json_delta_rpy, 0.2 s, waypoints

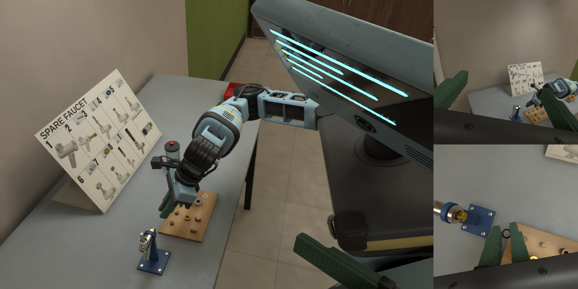R 521 -92 106, 48 20 -86, 39 -92 0, 14. L 284 326 537, 80 -60 -7, -60 -79 -14, 110. Base. Camera 309 472 795, 10 -78 -62, -99 -14 1

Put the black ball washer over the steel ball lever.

{"right": {"position": {"x": 4.5, "y": 30.5, "z": 45.2}, "grip": 0.10}, "left": {"position": {"x": -0.1, "y": 0.0, "z": 0.0}}, "base": {"forward": 0.0, "left": -0.1, "turn_left": 0.0}}
